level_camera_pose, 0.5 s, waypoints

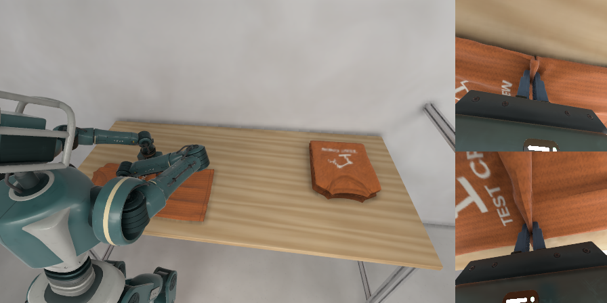R -427 925 701, 0 100 -1, 99 0 -12, 8. L -399 926 899, 0 100 0, 99 0 -15, 8. Base. Camera 1751, -2 67 74, 100 4 0
R393731425500600499599500488008 L400732475500600500599500485008 B500500500

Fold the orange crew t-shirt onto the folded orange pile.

R393719425500600499599500488004 L400719475499600500599501486004
